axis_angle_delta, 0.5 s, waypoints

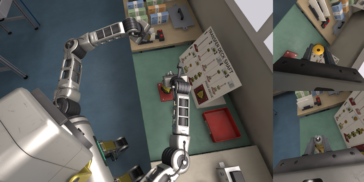R 583 200 219, 30 69 -65, 91 -40 0, 25. L 584 443 308, 57 23 -79, 79 13 60, 35. Base. Camera 237 -134 958, 16 42 -89, 86 -50 -8

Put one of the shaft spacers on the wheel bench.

right position: -3.4 -0.1 7.1; rotation: -0.04 -0.76 -0.65 0.1; gripper: 1.5
left position: 0.0 0.0 0.0; gripper: 2.5
